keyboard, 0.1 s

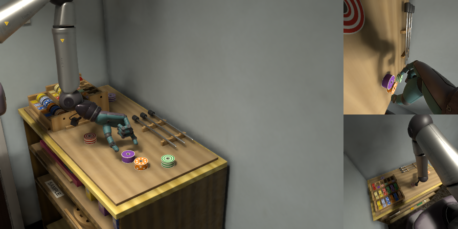R -154 720 1158, 50 62 -61, 74 7 67, 43, tips 15 7 124, 15 86 126, 7 44 74, -10 40 66, -21 39 60. Base. Camera 784, 0 46 89, 100 0 0

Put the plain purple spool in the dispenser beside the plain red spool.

> d1 f2 x1
